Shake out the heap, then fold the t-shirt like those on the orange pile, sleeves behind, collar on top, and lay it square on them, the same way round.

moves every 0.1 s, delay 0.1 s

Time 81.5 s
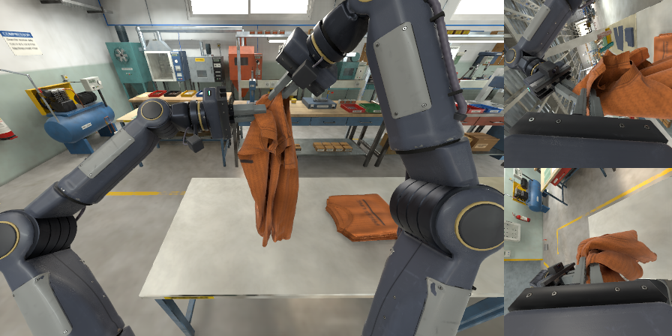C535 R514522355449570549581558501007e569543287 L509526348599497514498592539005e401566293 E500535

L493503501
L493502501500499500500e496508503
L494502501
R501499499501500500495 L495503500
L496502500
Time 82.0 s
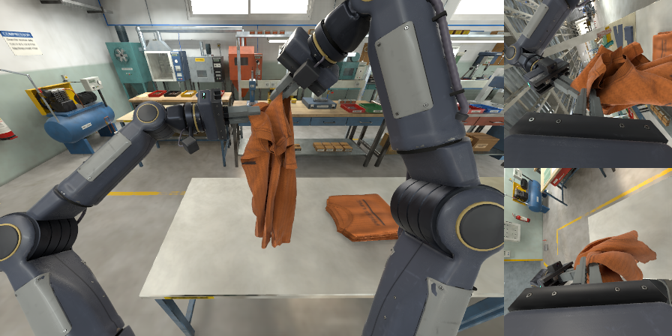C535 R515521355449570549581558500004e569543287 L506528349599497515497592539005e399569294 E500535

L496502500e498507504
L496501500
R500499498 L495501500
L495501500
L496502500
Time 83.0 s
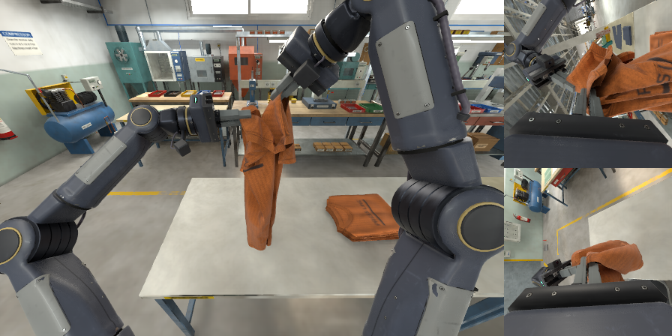C535 R515521355449570550581558501003e569543286 L501531351599497515497592539005e396573294 E500535

L496502500
L496502501
L497501500e498506503
hold
hold
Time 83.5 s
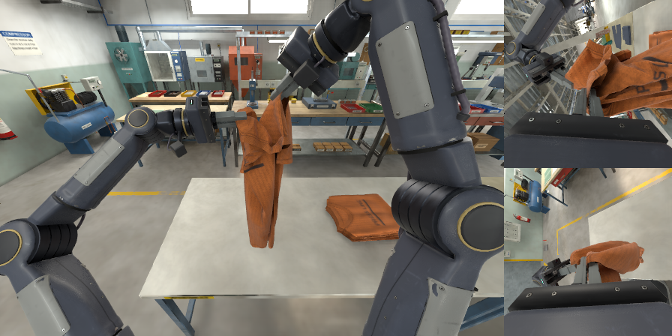C535 R515521355449570550581558501003e569543286 L498532352599497515497592539005e395575295 E500535

hold
hold
hold
L501499499
hold
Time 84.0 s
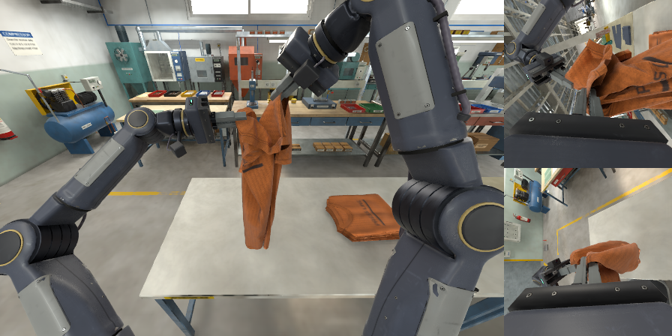C535 R515521355449570550581558501003e569543286 L498532352599497515497592539005e395575295 E500535

hold
hold
L501499498
hold
hold
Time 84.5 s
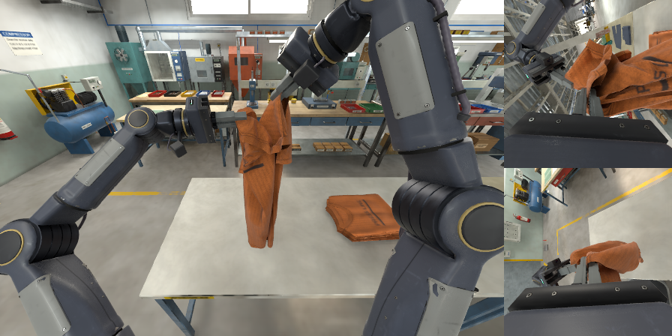C535 R515521355449570550581558501003e569543286 L498532352599497515497592539005e395575295 E500535

hold
hold
hold
hold
hold
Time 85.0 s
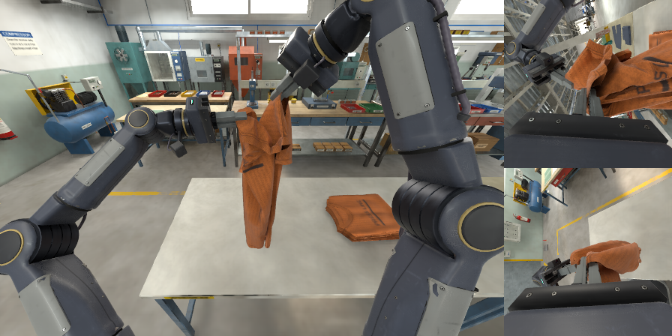C535 R515521355449570550581558501003e569543286 L498532352599497515497592539005e395575295 E500535

hold
hold
hold
hold
hold
hold
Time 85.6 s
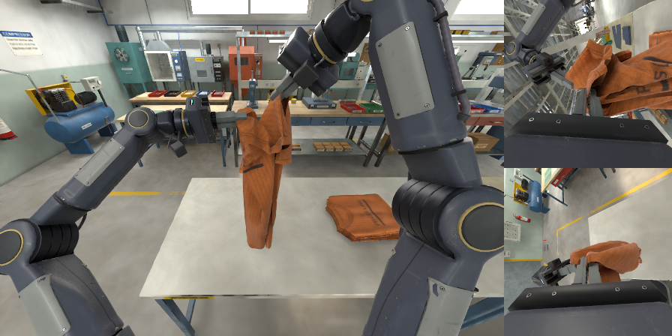C535 R515521355449570550581558501003e569543286 L498532352599497515497592539005e395575295 E500535

hold
hold
hold
hold
hold
hold
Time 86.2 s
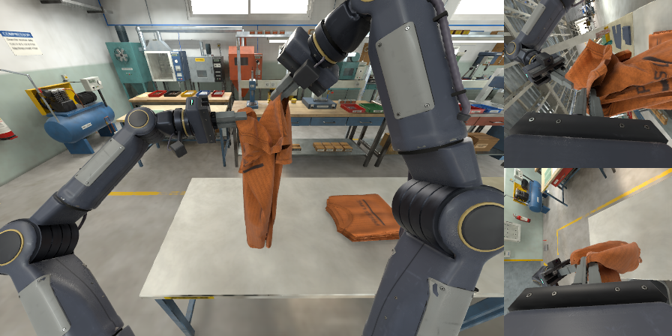C535 R515521355449570550581558501003e569543286 L498532352599497515497592539005e395575295 E500535

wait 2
R502499499500502501500 L499499500499497500500
R504500500500505503500 L496498501497493500500
R506500500500507504500 L493496502495490501500
R508499501500509506500 L492495503493488502500
R508499501499509506500 L491495503492487502500
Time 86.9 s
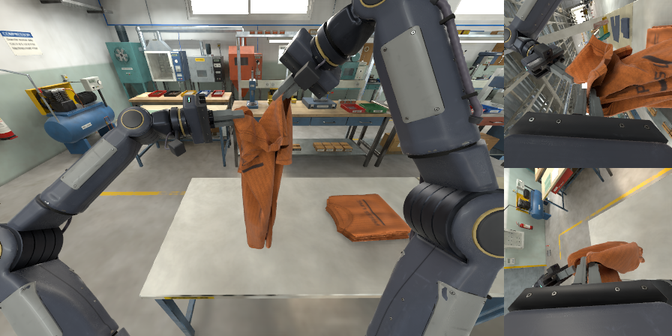C535 R516522355450569553579561496003e573543284 L496531353597498524493594534005e393572289 E500535

R508499502499510506500 L491495503492487501500
R508499502500510506500 L490495504493487501500
R508500502500509506500 L490495504493487502500
R509500501500509506500 L490495503492487502500
R509499501500510506500 L490495503492487502500
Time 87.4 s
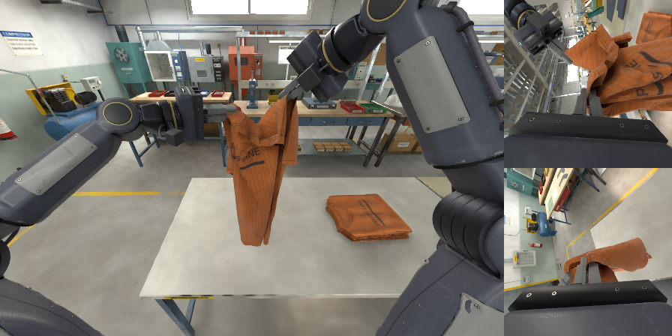C535 R520522357453563562568570480003e579542279 L490529356587507548483597515005e395558273 E500535

R508499501500510506500 L490495503492486502500
R508500502500510506500 L489495502493486502500
R508499502500510507500 L489496502493487502500
R508499502499510507500 L489496502492487502500
R509499501499509506500 L489496503492487501500
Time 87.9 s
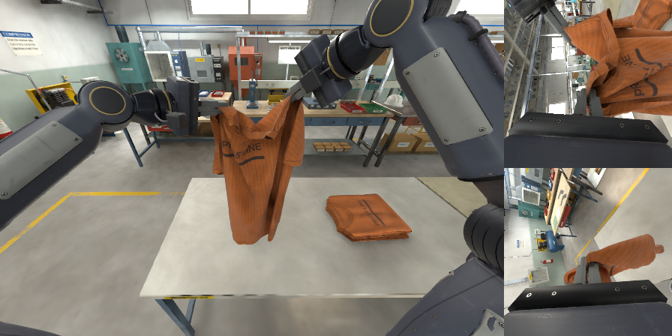C535 R524522359458558569556577469003e582541272 L485527358574517566479598498005e405546257 E500535

R509500501500509506500 L489496502493487501500
R508500501500510506500 L488496502492486502500
R508499501500510506500 L489496502492486502500
R508499502500510506500 L489496501493487502500
R508500502500510506500 L488496501493487502500
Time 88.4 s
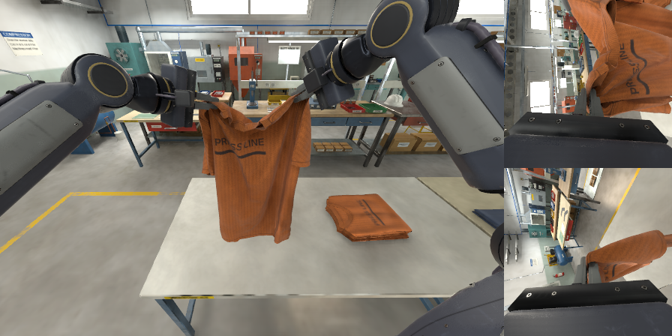C535 R529522361465554577538583459003e583540266 L478525361552531579479595476005e418538248 E500535

R508500501500509506500 L488496501492487502500
R509499500500509506500 L488496500492487502500
R509499501500510506500 L488495500492487502500
R507500501500509505500 L488496501493487502500
R506500500500507504500 L491497501494489501500
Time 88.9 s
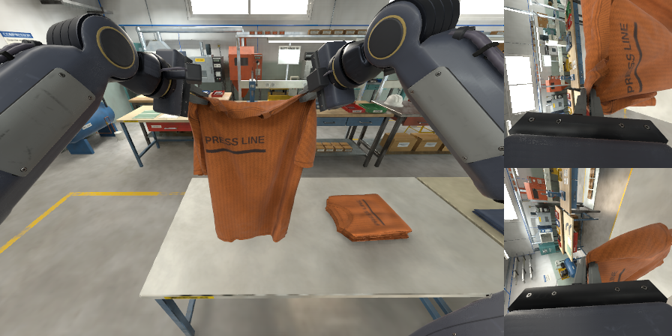C535 R533522362474551582520586453003e583539262 L471523362531545584484589458005e435533245 E500535

R505499500500506504500 L493497499496492501500
R502499499
hold
hold
hold
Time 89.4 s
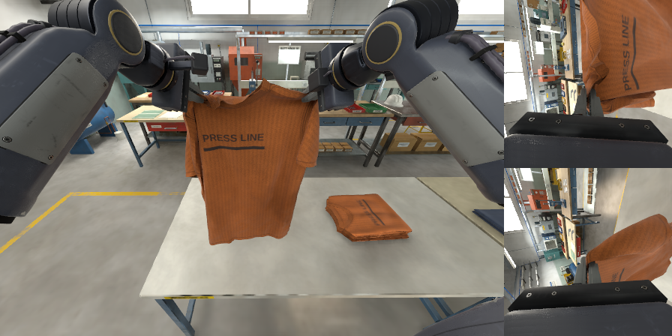C535 R535522363477550584513587452003e583538260 L469522362522549584488587452005e443532246 E500535

hold
hold
L499499499
L498499499
hold
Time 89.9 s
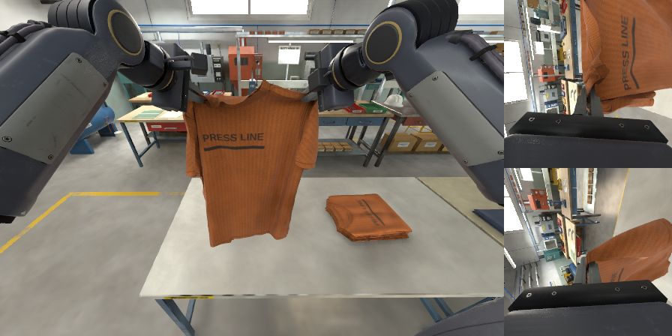C535 R535522363477550584513587452003e583538260 L468522362522549584488587452005e443532246 E500535

hold
hold
hold
hold
hold
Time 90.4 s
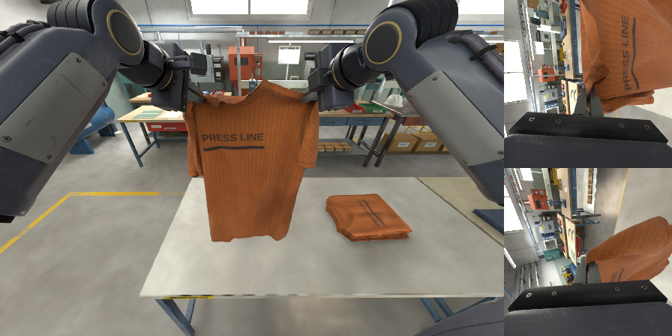C535 R535522363477550584513587452003e583538260 L468522362522549584488587452005e443532246 E500535

hold
hold
hold
hold
hold
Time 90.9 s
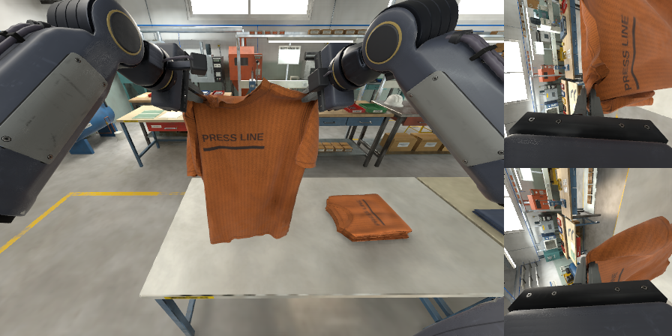C535 R535522363477550584513587452003e583538260 L468522362522549584488587452005e443532246 E500535

hold
hold
hold
hold
hold
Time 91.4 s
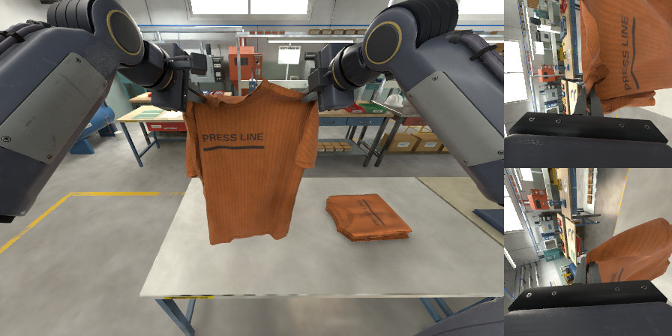C535 R535522363477550584513587452003e583538260 L468522362522549584488587452005e443532246 E500535

hold
hold
hold
hold
hold
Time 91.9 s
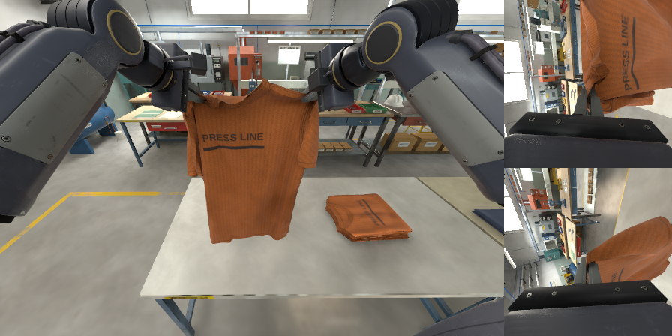C535 R535522363477550584513587452003e583538260 L468522362522549584488587452005e443532246 E500535

hold
hold
hold
hold
hold
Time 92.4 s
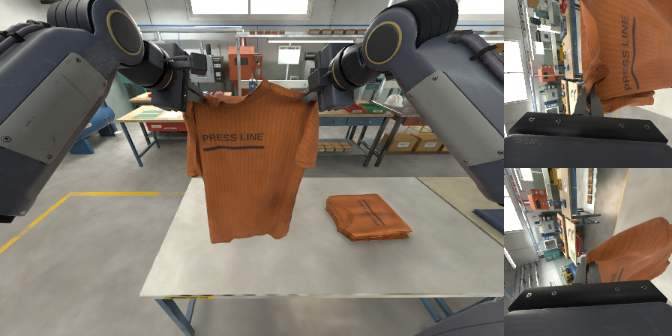C535 R535522363477550584513587452003e583538260 L468522362522549584488587452005e443532246 E500535

hold
hold
hold
hold
hold
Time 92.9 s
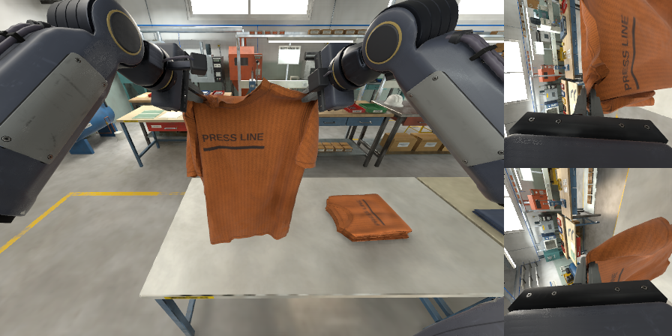C535 R535522363477550584513587452003e583538260 L468522362522549584488587452005e443532246 E500535

hold
hold
hold
hold
hold
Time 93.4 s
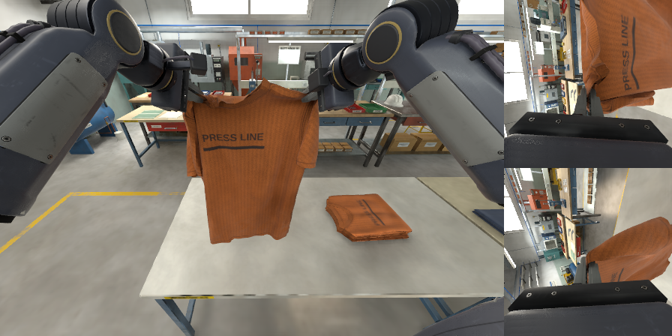C535 R535522363477550584513587452003e583538260 L468522362522549584488587452005e443532246 E500535

hold
hold
hold
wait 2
R502499498 L498499498
R504500498 L496499498
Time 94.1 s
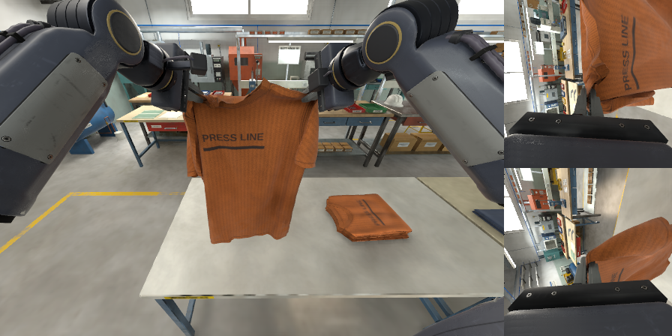C535 R535522363477550584513587452003e583538260 L468522362522549584488587452005e443532246 E500535

R505500499 L494499498499500500500
R506499499 L493498498
R506500499 L493498499
R506500498 L494498498
R506500498 L493498498
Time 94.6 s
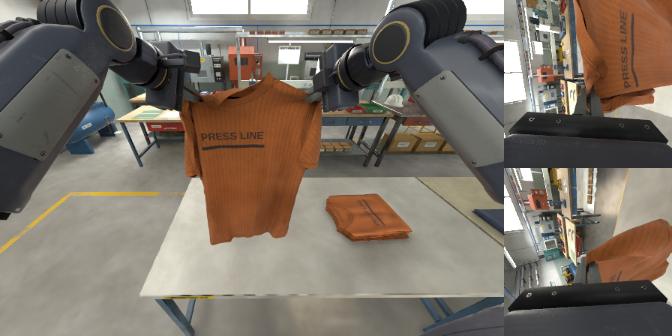C535 R538523363477550584513587452003e583538258 L466522362523550583488586451005e442532246 E500535

R507500498 L492498498
R508500499 L492498499
R498499499 L501500499
L503500499
hold
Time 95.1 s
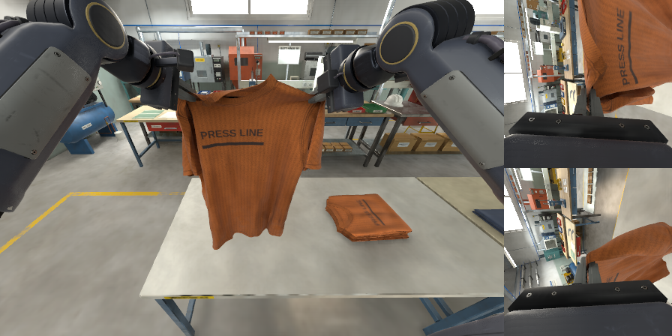C535 R539523363476550583513587452003e583538257 L465522362523550583488587451005e441532247 E500535

hold
hold
hold
hold
hold
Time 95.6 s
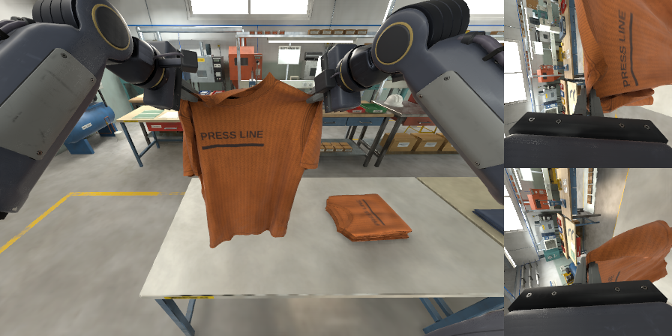C535 R538523363477550583513587452003e583538258 L465522362523550583488587451005e441532247 E500535

hold
hold
hold
hold
hold
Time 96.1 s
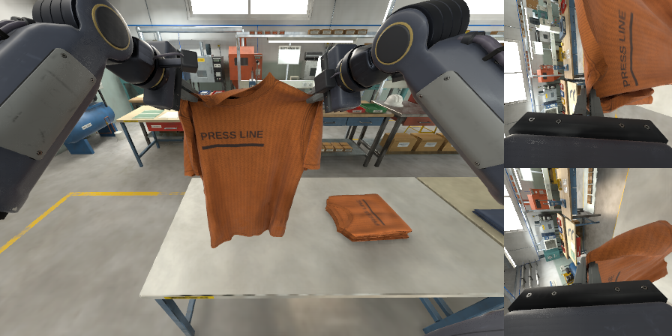C535 R538523363477550583513587452003e583538258 L465522362523550583488587451005e441532247 E500535

hold
hold
hold
hold
hold
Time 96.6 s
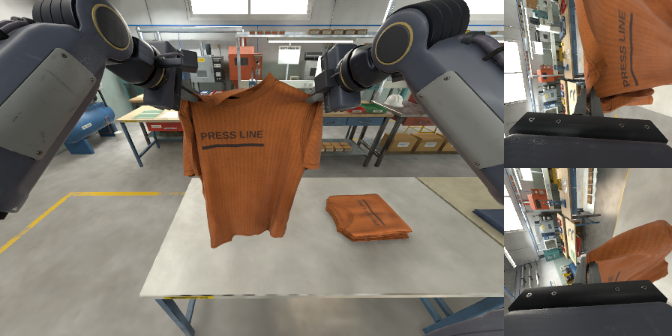C535 R538523363477550583513587452003e583538258 L465522362523550583488587451005e441532247 E500535

hold
hold
hold
hold
hold
R500497499500500499500 L499502498500499497500
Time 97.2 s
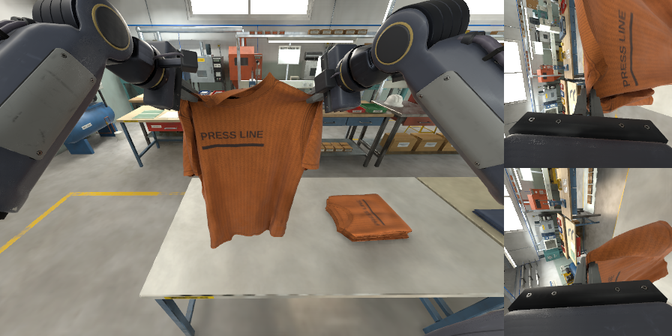C535 R538523363477550583513587452003e583538258 L465522362523550583488587451005e441532247 E500535

R497495499501499498500 L501506498499499493500
R493494499502497497500 L503509499499500489500
R491492500503496496500 L505511499499500485500
R490491500503495495500 L507513498499500484500
R490492499503495495500 L508513497498501484500
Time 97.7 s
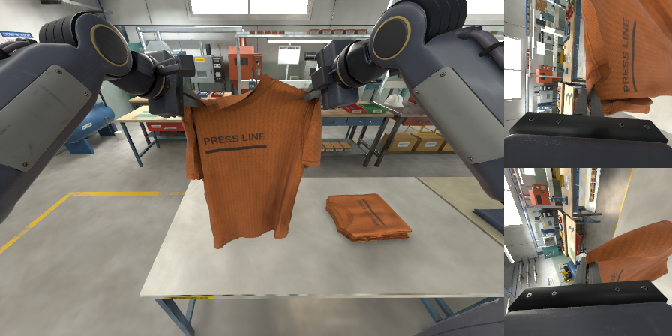C535 R536520363475549584519587455003e583539261 L467526363530547583502587450005e435533245 E500535

R490492499503495496500 L510513498498501484500e482505497
R490491499503495496500 L511513498498501484500e497501493
R491492499504495496500 L512513498499501484500e502500491
R491492499504495496500 L511513498499500484500
R490492499503495496500 L510513498498500484500
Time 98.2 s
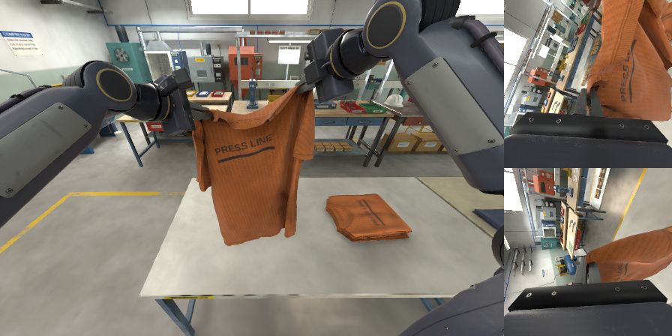C535 R531516364471547584531587462003e582539266 L472533362545538581527581447005e429534242 E500535

R491492500503495496500 L510512499498501484500
R491492500503495496500 L511513499498501484500
R491492499503495496500 L511514498497502485500
R491493499504495496500 L513514497495503485500
R491493499504495497500 L513514498493504486500
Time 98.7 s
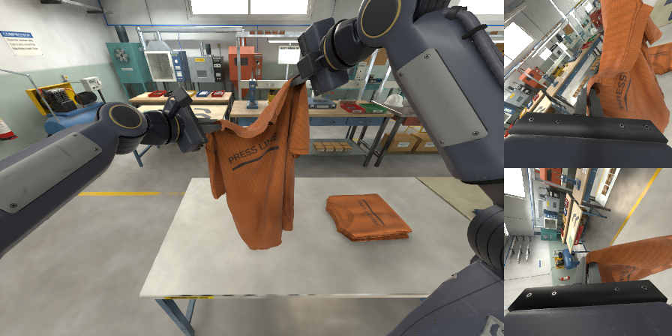C535 R526513364467545583540586469003e580540271 L478540362555527579547568444005e428535240 E500535

R491493499503495497500 L515515498493504486500
R492492499503495497500 L516514498493504486500
R492492499504495496500 L516514498493504486500
R492493499504496496500 L517514498493505486500
R492493500504496497500 L517514498493505487500
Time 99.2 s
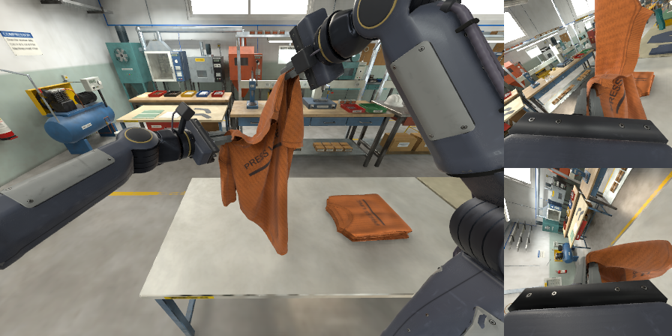C535 R521509364462542582548585478003e578540274 L486549362567520572558546433005e423536246 E500535

R492493500503495497500 L518514499494504487500
R493493499503495497500 L519514499494504486500
R492493499504495496500 L520515498493505485500
R492493499504496496500 L520515498493504486500
R493494499503496497500 L520514498493504487500
